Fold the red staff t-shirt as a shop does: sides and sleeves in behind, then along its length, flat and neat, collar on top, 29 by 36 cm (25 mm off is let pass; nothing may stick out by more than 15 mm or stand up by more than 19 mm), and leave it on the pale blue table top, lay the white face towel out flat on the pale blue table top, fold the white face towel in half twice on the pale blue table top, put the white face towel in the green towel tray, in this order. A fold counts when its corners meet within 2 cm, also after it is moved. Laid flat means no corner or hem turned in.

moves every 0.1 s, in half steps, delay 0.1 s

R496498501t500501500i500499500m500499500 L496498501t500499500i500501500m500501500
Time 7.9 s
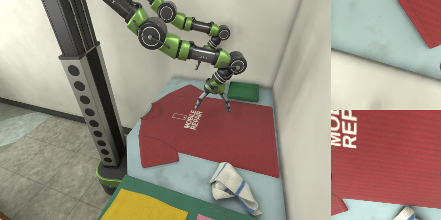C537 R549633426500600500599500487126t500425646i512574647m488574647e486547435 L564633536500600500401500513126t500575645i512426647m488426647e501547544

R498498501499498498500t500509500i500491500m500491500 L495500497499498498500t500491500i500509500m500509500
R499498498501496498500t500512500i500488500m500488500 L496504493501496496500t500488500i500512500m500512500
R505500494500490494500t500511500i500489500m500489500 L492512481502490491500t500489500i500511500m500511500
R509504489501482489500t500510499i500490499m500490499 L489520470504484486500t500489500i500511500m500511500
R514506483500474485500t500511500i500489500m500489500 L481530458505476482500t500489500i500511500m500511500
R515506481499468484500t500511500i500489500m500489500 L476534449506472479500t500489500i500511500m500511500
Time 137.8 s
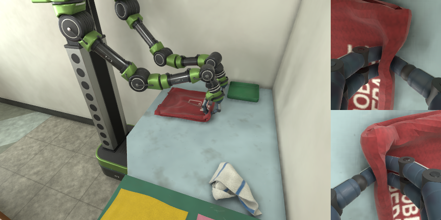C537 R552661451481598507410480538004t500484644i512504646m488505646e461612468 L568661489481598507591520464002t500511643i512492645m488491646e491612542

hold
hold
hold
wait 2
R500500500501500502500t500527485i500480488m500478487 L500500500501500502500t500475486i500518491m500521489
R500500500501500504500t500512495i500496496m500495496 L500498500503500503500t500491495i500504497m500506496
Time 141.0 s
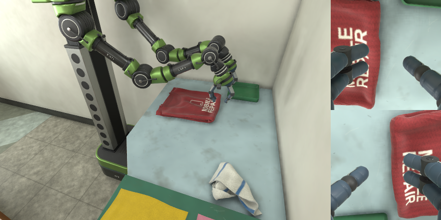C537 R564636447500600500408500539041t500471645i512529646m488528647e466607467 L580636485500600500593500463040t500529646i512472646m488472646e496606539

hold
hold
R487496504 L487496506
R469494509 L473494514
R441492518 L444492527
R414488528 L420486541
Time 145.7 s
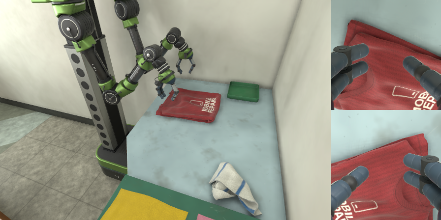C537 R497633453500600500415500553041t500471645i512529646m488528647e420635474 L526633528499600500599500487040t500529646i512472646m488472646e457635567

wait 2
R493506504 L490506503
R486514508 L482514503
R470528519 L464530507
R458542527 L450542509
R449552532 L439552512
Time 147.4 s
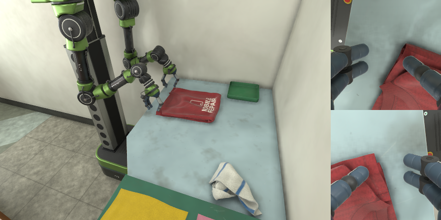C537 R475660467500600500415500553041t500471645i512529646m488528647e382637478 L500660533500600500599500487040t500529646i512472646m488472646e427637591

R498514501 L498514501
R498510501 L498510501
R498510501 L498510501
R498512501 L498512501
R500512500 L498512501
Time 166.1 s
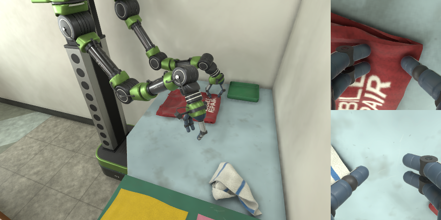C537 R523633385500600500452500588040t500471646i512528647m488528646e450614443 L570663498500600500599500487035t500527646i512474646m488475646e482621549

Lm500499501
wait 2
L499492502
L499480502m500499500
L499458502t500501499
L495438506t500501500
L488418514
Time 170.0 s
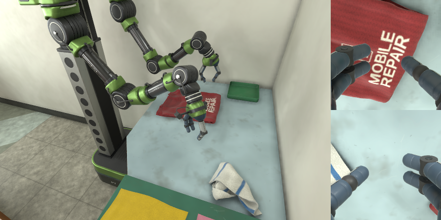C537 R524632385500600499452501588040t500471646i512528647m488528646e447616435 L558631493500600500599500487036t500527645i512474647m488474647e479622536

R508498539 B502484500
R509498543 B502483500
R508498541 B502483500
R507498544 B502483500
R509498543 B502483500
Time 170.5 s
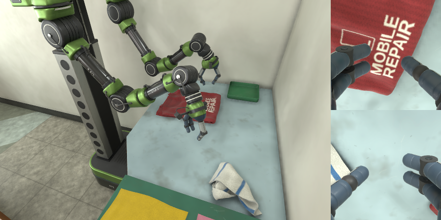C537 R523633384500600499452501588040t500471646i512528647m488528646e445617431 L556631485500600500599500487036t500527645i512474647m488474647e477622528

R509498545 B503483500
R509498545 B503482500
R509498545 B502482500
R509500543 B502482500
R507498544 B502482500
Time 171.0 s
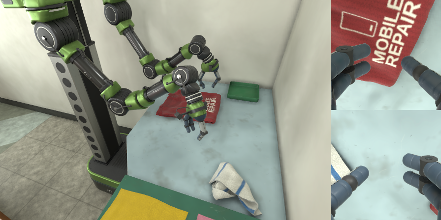C537 R524633384500600499452501588040t500471646i512528647m488528646e443618426 L553631476500600500599500487036t500527645i512474647m488474647e475622519

R508498546 B502482501
R509498545 B502483501
R509498543 B503483500
R509498543 B503483499
R508500541 B502483500
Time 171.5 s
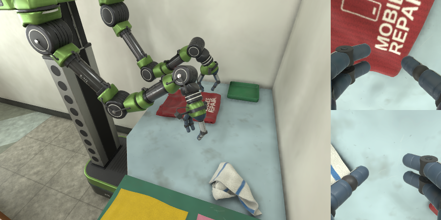C537 R524632385500600499452501588040t500471646i512528647m488528646e442618421 L551631467500600500599500487036t500527645i512474647m488474647e472622510

R508500541 B502484500
R506498542 B502484500
R508498541 B502485500
R508498539 B502485500
R507498536 B502486500
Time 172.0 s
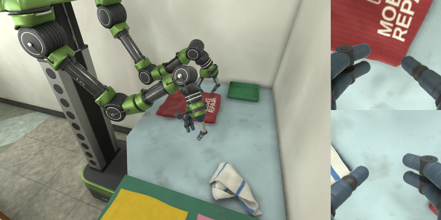C537 R524633385500600499452500588040t500471646i512528647m488528646e441618416 L549631459500600500599500487036t500527645i512474647m488474647e470622501

R507498536 B502486500
R506498534 B502487500
R505498532 B501487500
R505498530 B501488500
R504498528 B501489500
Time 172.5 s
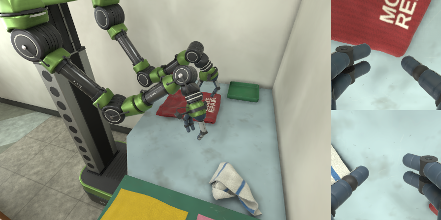C537 R524633385500600499452500588040t500471646i512528647m488528646e440618412 L547631452500600500599500487036t500527645i512474647m488474647e468622494

R504498526 B502490500
R505500524 B501491500
R504498522 B501492501
R504498520 B501493500
R501496518 B501494500
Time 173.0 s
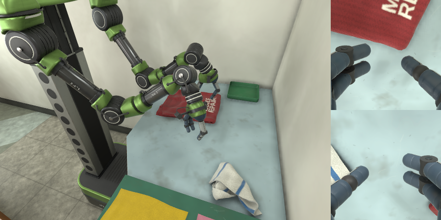C537 R524633385500600499452500588040t500471646i512528647m488528646e439618410 L546631447500600500599500487036t500527645i512474647m488474647e467622490

R503498516 B501495500
R502498512 B501495500
R501498510 B500496500
R498498507 B500497500
R497498505
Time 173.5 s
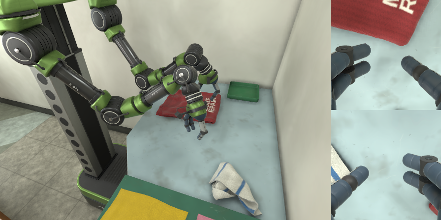C537 R524633385500600500452500588040t500471646i512528647m488528646e439617408 L545631445500600500599500487036t500527645i512474647m488474647e466622487

hold
hold
R498498513500498500500 L498500513500498500500
R496498528500494500500 L495500526500496500500
R493500561500486500500 L493502552500492500500
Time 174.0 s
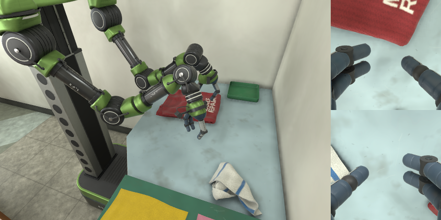C537 R524632386500600500452500588040t500471646i512528647m488528646e439617408 L545631445500600500599500487036t500527645i512474647m488474647e466622487

R493502588500478500500 L492502576500488500500
R493504609500474500500 L490502593500486500500
R493504615500474500500 L489504602500484500500
R493502615500474500500 L489504602500484500500
R493502615502472499500 L491506601500484500500
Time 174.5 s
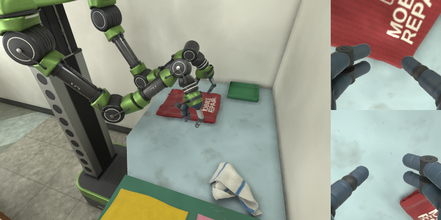C537 R523633405500600499439501579040t500471646i512528647m488528646e437619415 L544632462500600499600500496036t500527645i512474647m488474647e463625494

R491504616502472499500 L491504601502484499500
R491504616502472499500 L491504601502484499500
R490504614500474500500 L488504600502482499500
R492502613500474500500 L488504600500482500500
R492502613500474500500 L488506600500484500500
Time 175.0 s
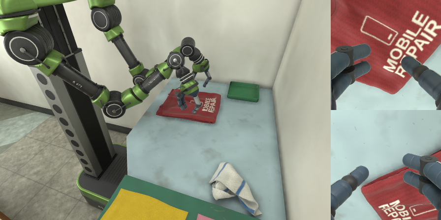C537 R522634430500600499424501565040t500471646i512528647m488528646e435620424 L543633483500600500600500509036t500527645i512474647m488474647e459629502

R492502613502472499500 L490506599500484500500
R492504613502472499500 L490504599502484499500
R491502609502474499500 L490504597502484499500
R494502590502478499500 L490502578502488499500
R494500562500484500500 L491502555501492502500
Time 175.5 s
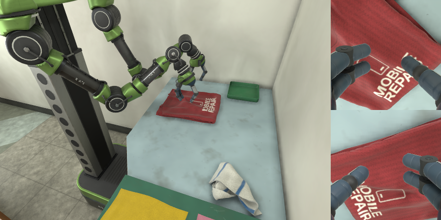C537 R521635453500600499413500549040t500471646i512528647m488528646e434619434 L541635504501600500598500520036t500527645i512474647m488474647e456632510

R495500533 L496500528
hold
L498498501502498499500
R498498499502500499500 L498498499
hold
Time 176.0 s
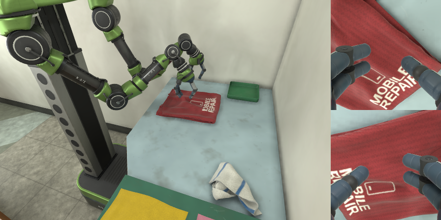C537 R521635459500600499411500545040t500471646i512528647m488528646e434618437 L541635509500600500597500523036t500527645i512474647m488474647e455632512

hold
R488500502 L489498503
R477502507 L477500507
R455504516 L455504516
R434506524 L434506522
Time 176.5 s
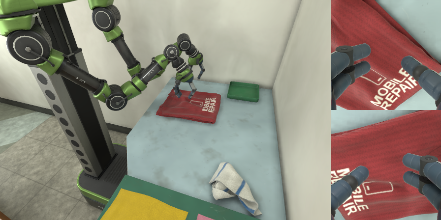C537 R519636460500600500411500545040t500471646i512528647m488528646e433619437 L539635510500600500597500523036t500527645i512474647m488474647e454632512

R419508529 L419508529
R417510529 L417508529
R432508525 L432508525
R453504516 L451506517
R473502508
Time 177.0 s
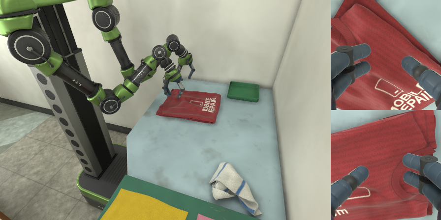C537 R504637466501600500411501545040t500471646i512528647m488528646e423624437 L524637516500600500597500523036t500527645i512474647m488474647e441636515

L489500503
hold
hold
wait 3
L497498497
R497498497
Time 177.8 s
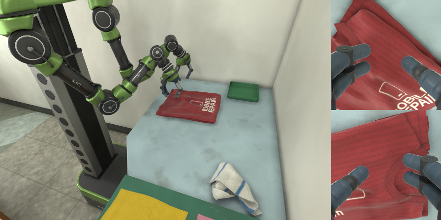C537 R502638467500600500411500545040t500471646i512528647m488528646e422625437 L522638517500600500597500523036t500527645i512474647m488474647e439637515

hold
hold
hold
hold
R498498486500504500500 L498500492500502500500
R501496468500510500500 L497504482
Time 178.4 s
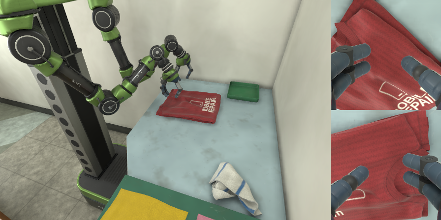C537 R502638466500600500411500545040t500471646i512528647m488528646e421625437 L522638516500600500597500523036t500527645i512474647m488474647e438637515

R504492436500520500500 L495512464500504500500
R507490406500530500500 L493520448500506500500
R508488387500536500500 L492524438500508500500
R507488379500538500500 L490526434500508500500
R509486378500540500500 L491526436499508498500
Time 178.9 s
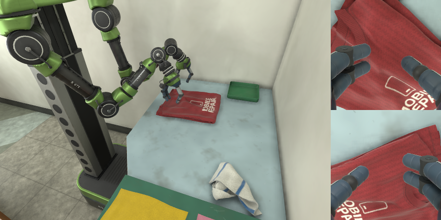C537 R503636451500600500420500560040t500471646i512528647m488528646e422626433 L521641508500600500598500520036t500527645i512474647m488474647e436637514

R509488378500540500500 L492526438499506498500
R511488378498540501500 L493530448500506500500
R511490378498540501500 L496532457
R515490376498540501500 L496538472500504500500
R515492378500542500500 L497540482
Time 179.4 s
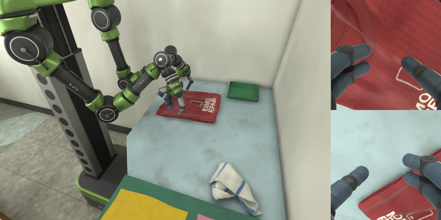C537 R506634425500600500440500580040t500471646i512528647m488528646e425626424 L520648497500600500599500515036t500527645i512474647m488474647e433638513

R518492380499542498500 L496542493
R517492384498540499500 L497542497
R513494404498532501500 L498534499
R508496431498524501500 L498524501
R505496455500516500500 L498514501
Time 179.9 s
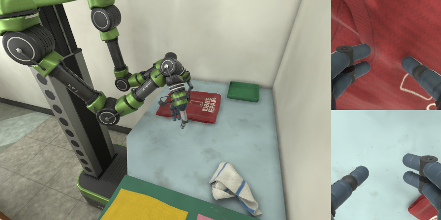C537 R509633402500600500465500594040t500471646i512528647m488528646e430624416 L520656495500600500599500514036t500527645i512474647m488474647e428638514

R504496465499512498500 L498508501
R506496458499514498500 L498508501
R509496445500520500500 L498508499
R509496433500524500500 L498512499
R510496428500526500500 L498512499
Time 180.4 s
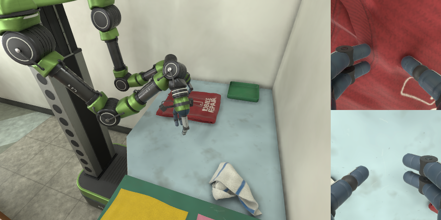C537 R511632392500600500476500597040t500471646i512528647m488528646e433622412 L520658495500600500599500514036t500527645i512474647m488474647e427638514

R509496426500526500500 L498512501
R511494426498526501500 L498510501
R511494426498526501500 L498510501
R510496430499524498500 L498512501
R508496443499520498500 L498510501
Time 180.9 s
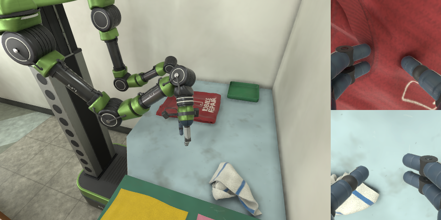C537 R514632377499600500495500600040t500471646i512528647m488528646e438618406 L520661495500600500599500514036t500527645i512474647m488474647e426638514

R504496459499514498500
R502496479 L498502501
hold
hold
hold
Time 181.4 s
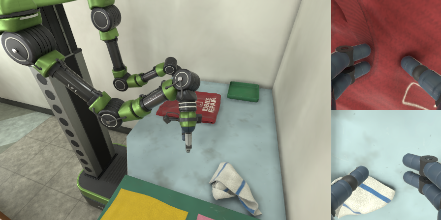C537 R515631370500600500503500600040t500471646i512528647m488528646e440616402 L520662495500600500599500514035t500527645i512474647m488474647e425638515

hold
Lt500501500
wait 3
R498500501 L498492499
L498482499
L498464501
L501446504
R498498501 L507432517500498500500
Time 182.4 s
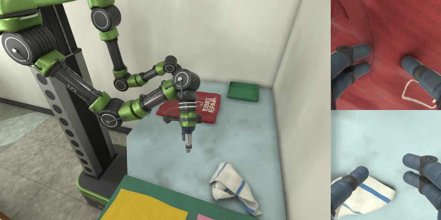C537 R515631370500600500503500600040t500471646i512528647m488528646e440616402 L520659495500600500599500514036t500527645i512474647m488474647e426638514

L514426531500494500500
L519428549500492500500
L524432560500490500500
L528438565500490500500
L528442567500488500500
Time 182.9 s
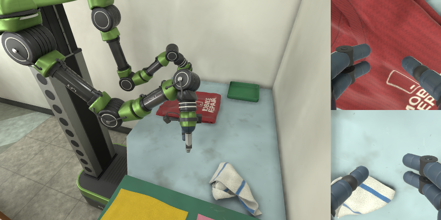C537 R515631370500600500503500600040t500471646i512528647m488528646e440616402 L524645503500600500598500519036t500528645i512474647m488474647e435637513

L527446561500490500500
L523452556500490500500
L517462541
L511474528
L505486515502498499500
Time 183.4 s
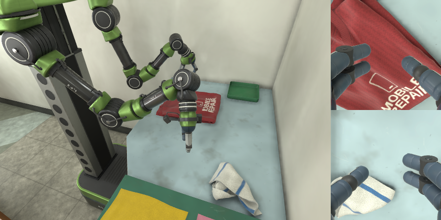C537 R515631370500600500503500600040t500471646i512528647m488528646e440616402 L529635515500600500597500525036t500528645i512474647m488474647e446635514

hold
L499498502500498500500
L498498501
hold
hold
L498498499
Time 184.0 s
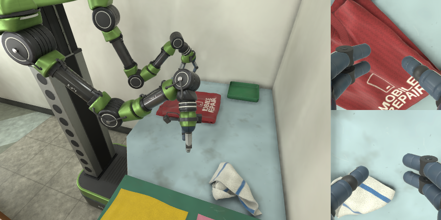C537 R515631370500600500503500600040t500471646i512528647m488528646e440616402 L530634516500600500596500526036t500528645i512474647m488474647e448635515

L497498497 B500501500
L496498493 B500502500
L495500491 B500504500
L495500489 B500506500
L493500485 B500507500
L490498482 B500508500
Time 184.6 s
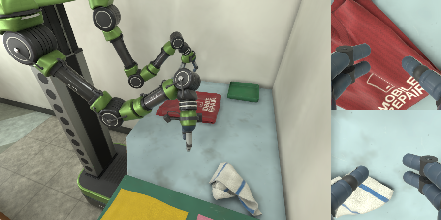C537 R515631372500600500503500600040t500471646i512528647m488528646e441616403 L530634516500600500596500527036t500528645i512474647m488474647e448635516

L489498478 B500509500
L489498476 B500510500
L488498474 B500511500
L487498472 B500513500
L486498469 B500514500
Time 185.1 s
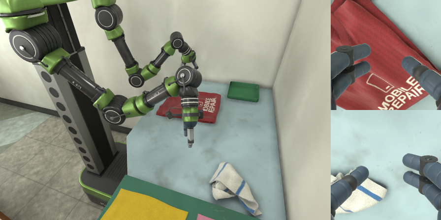C537 R517631376500600500503500600040t500471646i512528647m488528646e442616408 L530634516500600500596500527036t500528645i512474647m488474647e448635519

L484500467 B500514500
L483500465 B500515500
L483498463 B500516500
L485498463 B500516500
L485498463 B500516501
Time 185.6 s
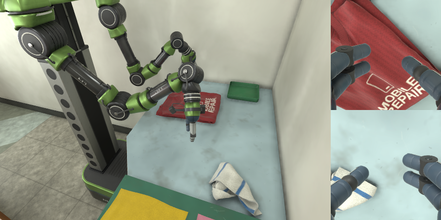C537 R520631384500600500503500600040t500471646i512528647m488528646e445616415 L530634516500600500596500526036t500528645i512474647m488474647e450635524

L482498460 B500517501
L482498460 B500518500
L482500460 B500518500
L483500459 B500517500
L483498459 B500517500
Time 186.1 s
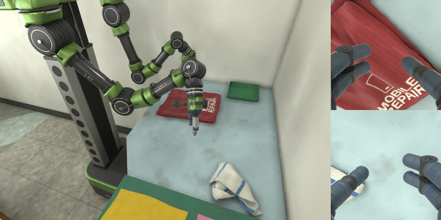C537 R524631393500600500503500600040t500471646i512528647m488528646e449616424 L530634517500600500596500527036t500528645i512474647m488474647e451636531

L483498457 B500517500
L482498460 B500517500
L482500462 B500516500
L482498462 B500516500
L483498463 B500515500
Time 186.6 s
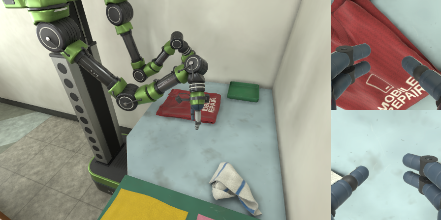C537 R527631401500600500503500600040t500471646i512528647m488528646e452616432 L530634516500600500596500527036t500528645i512474647m488474647e454636537

L485498465 B500515500
L486498467 B500514500
L486498469 B500513500
L487498471 B500512500
L487498472 B500511501
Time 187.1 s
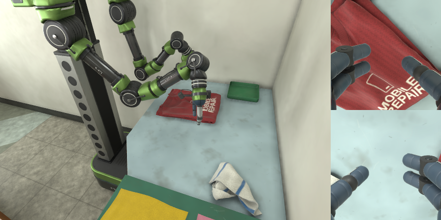C537 R530631408500600500503500600040t500471646i512528647m488528646e455616439 L530634516500600500596500527036t500528645i512474647m488474647e456636542

L489500476 B500510501
L490500480 B500508500
L490500482 B500507499
L491498484 B500506500
L494498487 B500505500
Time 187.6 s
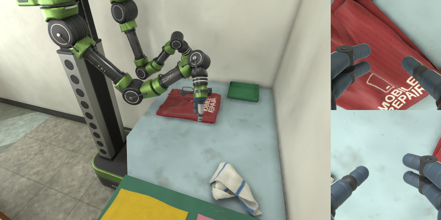C537 R532631412500600500503500600040t500471646i512528647m488528646e457616443 L530634516500600500596500527036t500528645i512474647m488474647e458635545

L495498491
B500502500
hold
hold
hold
